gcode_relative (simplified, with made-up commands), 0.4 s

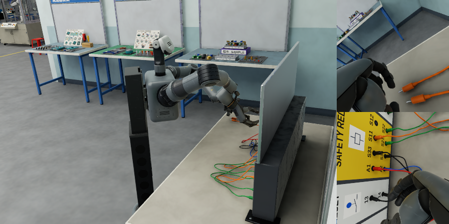R 547 -238 204, 97 5 -23, -17 -55 -82, 37, tips 17 20 124, 26 73 125, 6 74 125, -13 41 67. L 527 183 46, 0 1 -100, -44 -90 -1, 14, tips 18 -25 107, 26 -67 109, 6 -44 75, -13 -40 67. Base. Camera -91 -1742 921, 9 92 -39, 99 -12 -6

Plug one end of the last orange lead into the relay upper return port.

T1 G91 G1 X0.0 Y0.0 Z0.0 A0.0 B0.0 C0.0 S36.6
T2 G91 G1 X0.6 Y0.7 Z-7.0 A0.0 B0.0 C-0.5 S13.8
